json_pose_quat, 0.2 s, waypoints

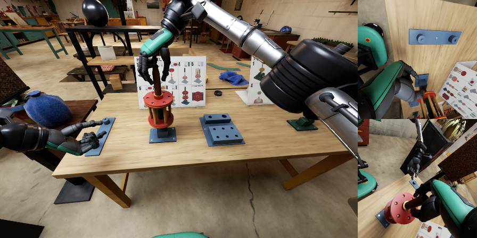R 559 30 1076, 0 1 -100, -33 94 1, 29, tips 15 25 124, 24 69 125, 6 69 125, -10 40 66, -21 39 60. L 478 240 933, 68 -72 -14, 9 -11 99, 18, tips 15 -24 125, 15 -70 126, 6 -43 74, -10 -40 66, -22 -39 59. Base. Head -5 32. Camera 170 -7 1249, 73 -7 -68, -9 -100 2
{"right": {"position": [0.559, 0.030, 1.076], "rotation": [0.000, 0.170, -0.985, -0.004], "gripper": 0.029, "thumb": [0.015, 0.025, 0.124], "index": [0.024, 0.069, 0.125], "middle": [0.006, 0.069, 0.125], "ring": [-0.010, 0.040, 0.066], "little": [-0.021, 0.039, 0.060]}, "left": {"position": [0.478, 0.240, 0.933], "rotation": [0.610, 0.703, 0.275, 0.243], "gripper": 0.018, "thumb": [0.015, -0.024, 0.125], "index": [0.015, -0.070, 0.126], "middle": [0.006, -0.043, 0.074], "ring": [-0.010, -0.040, 0.066], "little": [-0.022, -0.039, 0.059]}, "base": [0.000, 0.000, 0.000], "head": [-0.087, 0.560]}

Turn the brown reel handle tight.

{"right": {"rotation": [0.001, 0.181, -0.983, -0.002], "little": [-0.021, 0.040, 0.059]}, "left": {"position": [0.478, 0.239, 0.933], "index": [0.015, -0.071, 0.126], "ring": [-0.010, -0.041, 0.065], "little": [-0.021, -0.039, 0.059]}, "head": [-0.084, 0.558]}
